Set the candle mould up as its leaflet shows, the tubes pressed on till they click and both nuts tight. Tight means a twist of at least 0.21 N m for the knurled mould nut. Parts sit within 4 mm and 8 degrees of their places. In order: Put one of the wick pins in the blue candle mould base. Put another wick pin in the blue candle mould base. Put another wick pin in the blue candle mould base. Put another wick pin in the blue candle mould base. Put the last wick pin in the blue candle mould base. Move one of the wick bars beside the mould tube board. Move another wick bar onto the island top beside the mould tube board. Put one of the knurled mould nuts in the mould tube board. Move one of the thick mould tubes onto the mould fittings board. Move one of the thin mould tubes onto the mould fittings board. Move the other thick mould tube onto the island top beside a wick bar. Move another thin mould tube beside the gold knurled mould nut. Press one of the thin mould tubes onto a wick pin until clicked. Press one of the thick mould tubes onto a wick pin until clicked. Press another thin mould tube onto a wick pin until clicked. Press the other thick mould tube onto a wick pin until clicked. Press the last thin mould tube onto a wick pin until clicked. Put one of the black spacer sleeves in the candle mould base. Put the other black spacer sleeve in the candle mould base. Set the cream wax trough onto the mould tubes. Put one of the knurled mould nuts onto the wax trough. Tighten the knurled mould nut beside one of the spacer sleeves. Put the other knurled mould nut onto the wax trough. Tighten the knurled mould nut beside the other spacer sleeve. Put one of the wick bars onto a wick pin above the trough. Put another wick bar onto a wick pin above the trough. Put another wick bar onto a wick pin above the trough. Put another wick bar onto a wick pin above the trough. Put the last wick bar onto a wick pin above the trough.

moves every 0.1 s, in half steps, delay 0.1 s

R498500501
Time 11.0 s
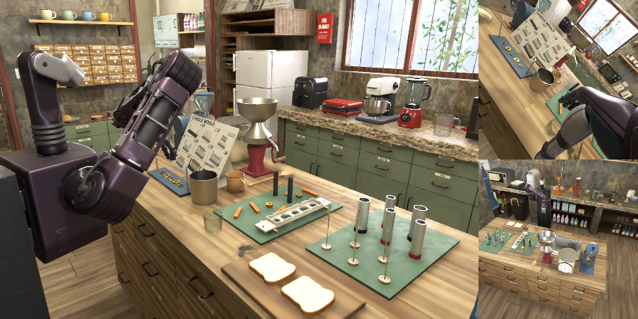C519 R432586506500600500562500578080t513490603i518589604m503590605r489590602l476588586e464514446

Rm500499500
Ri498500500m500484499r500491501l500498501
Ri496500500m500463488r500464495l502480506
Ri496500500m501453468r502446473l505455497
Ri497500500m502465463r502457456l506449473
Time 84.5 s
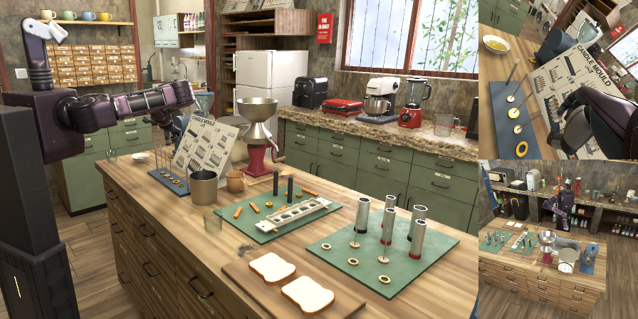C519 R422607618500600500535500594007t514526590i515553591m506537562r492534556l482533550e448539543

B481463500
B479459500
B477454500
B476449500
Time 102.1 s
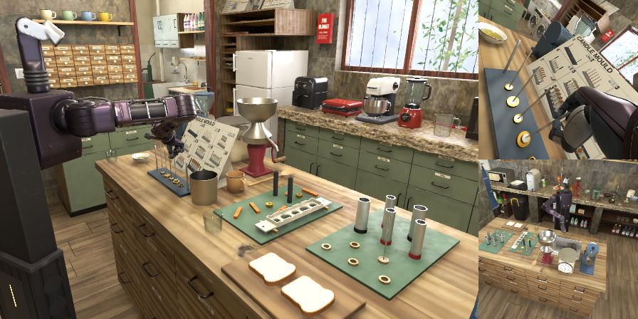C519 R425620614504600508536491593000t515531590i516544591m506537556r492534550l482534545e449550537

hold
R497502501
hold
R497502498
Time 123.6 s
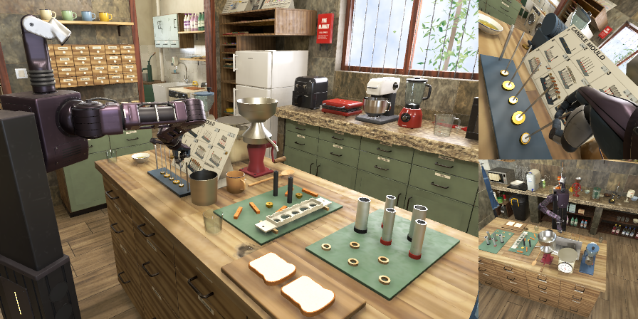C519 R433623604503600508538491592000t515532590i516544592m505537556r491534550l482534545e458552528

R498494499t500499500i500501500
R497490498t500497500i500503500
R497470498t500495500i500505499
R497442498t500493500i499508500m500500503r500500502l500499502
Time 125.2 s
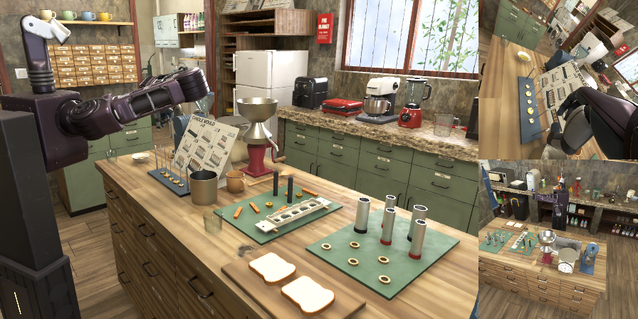C519 R421575575501600501514498599006t515526590i515553592m505536562r491533555l482533550e463525501

hold
hold
hold
hold
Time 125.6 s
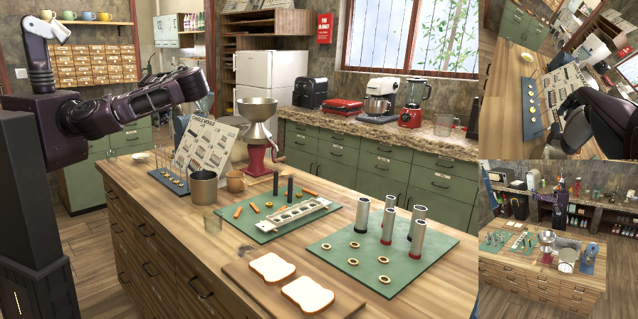C519 R421575573500600500512500599006t515526590i515553592m505536562r491533555l482533550e463525499

hold
B500503499
B501508497
B502514495
B503520494
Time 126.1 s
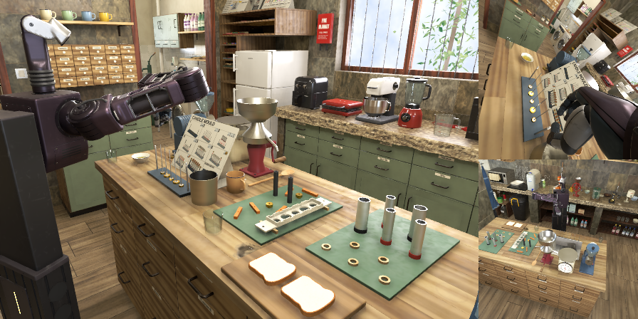C519 R420575573500600500513500599006t515526590i515553592m505536562r491533555l482533550e462525500

B503527492
B504533490
B505537488
B506542487
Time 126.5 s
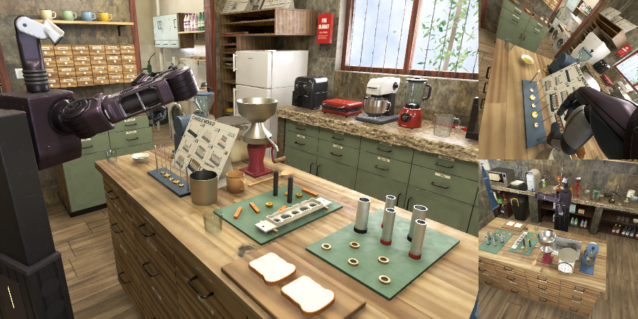C519 R413575578500600500515500599006t515526590i515553592m505536562r491533555l482533550e453525504

B506547485
B507552483
B508556482
B509560481
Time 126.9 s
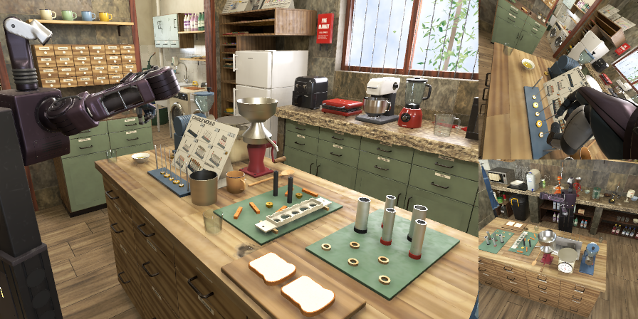C519 R400575586500600500520500598006t515526590i515553592m505536562r491533555l482533550e437525510

B509563480
B509566479
B509568478
B510571478
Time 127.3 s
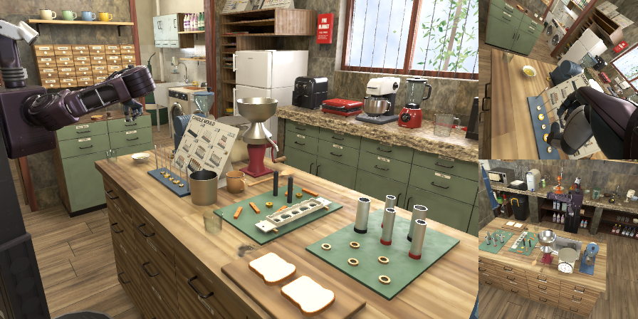C519 R384575599500600500525500597006t515526590i515553592m505536562r491533555l482533550e416525521

B510572477
B511574477
B511574476
B511575476
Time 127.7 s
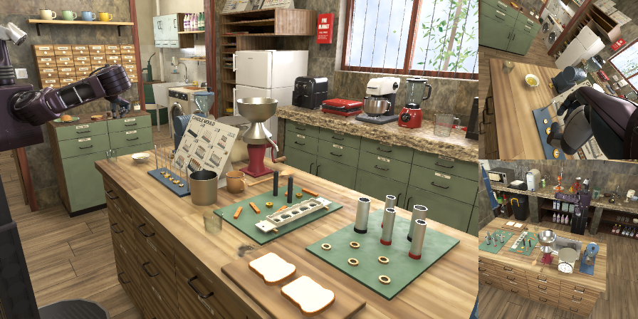C519 R366574615501600500532500595006t515526590i515553592m505536562r491533555l482533550e393525534

B510574476
B510574477
B510572477
B510571477
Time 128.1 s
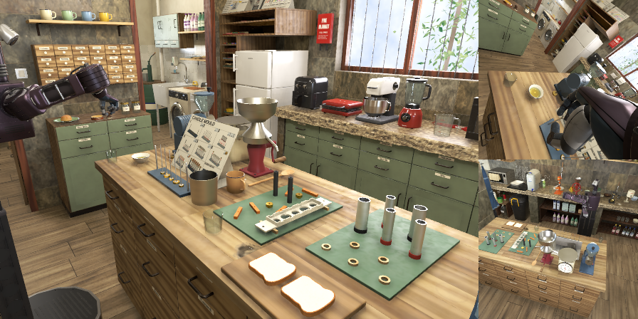C519 R348574632501600500538500592006t515526590i515553592m505536562r491533555l482533550e370525550

B510568478
B510565480
B509563480
B508558481
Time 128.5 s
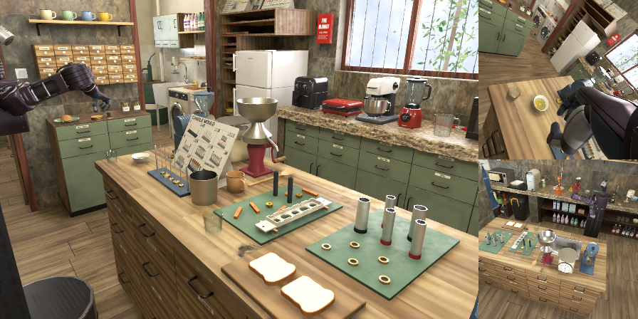C519 R333574649501600500544500590006t515526590i515553592m505536562r491533555l482533550e349525566

B507555483
B507550484
B506545485
B505541487
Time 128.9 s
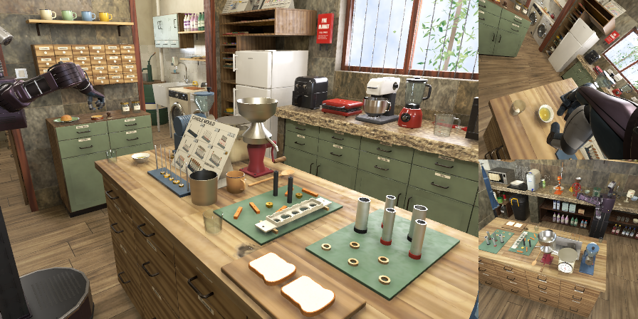C519 R322574664501600500549500587006t515526590i515553592m505536562r491533555l482533550e334525579

B504535489
B504530491
B504524492
B503519494
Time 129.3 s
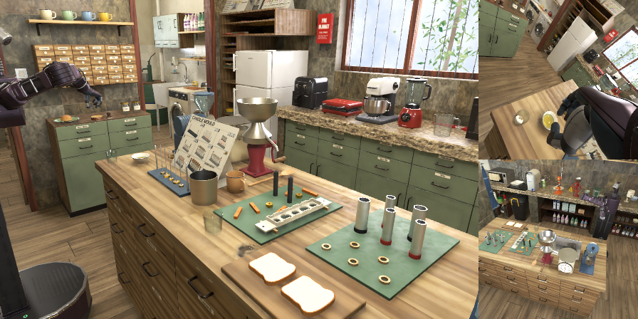C519 R315574674501600500552500585006t515526590i515553592m505536562r491533555l482533550e324525589

B501513496
hold
B500503498
B500505493
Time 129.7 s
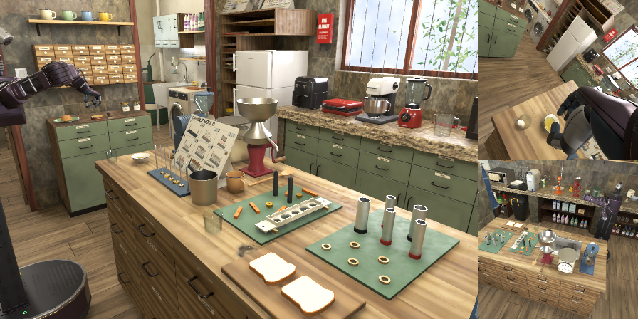C519 R313575678501600500553500585006t515526590i515553592m505536562r491533555l482533550e320525592

B500510486
B500515479
B499521473
B499526466
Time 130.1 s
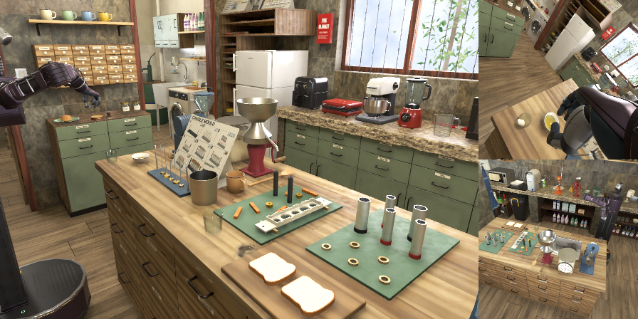C519 R312575676500600500556500583006t515526590i515553592m505536562r491533555l482533550e316525592

B499530459
B500535453
B500539447
B500543442
